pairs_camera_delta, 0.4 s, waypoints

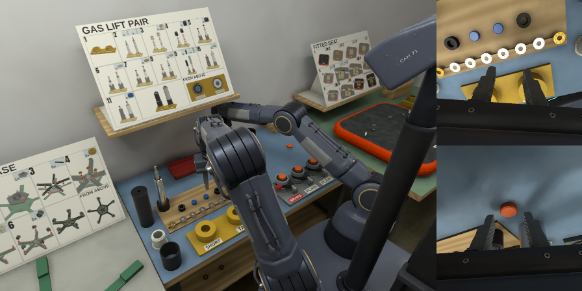R 41 79 1157, 12 99 10, 99 -13 11, 42. L -14 130 936, 4 82 56, 98 -14 13, 38. Base. Camera 1507, -4 -82 -56

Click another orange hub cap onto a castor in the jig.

R: position x=+0 y=+9 z=+6 rotation rx=+0.1 ry=+0.0 rz=+0.0 | L: position x=+0 y=+0 z=+0 | base forward=+0 left=+0 turn_left=+0.0
